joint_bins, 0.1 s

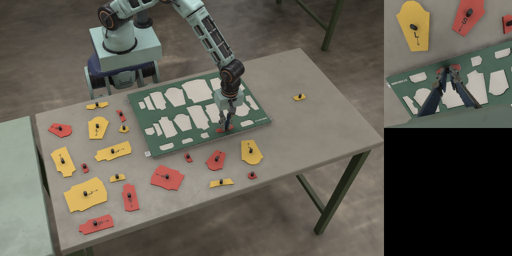R joints -33 47 -2 87 2 46 32, 510 296 31, 0 0 -100, -2 -100 0, 10. Torso joints 397. Base. Camera 1439 -222 1222, -61 24 -76, 35 93 2

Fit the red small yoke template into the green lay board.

128 128 128 128 128 128 128 0 128 128 128 128
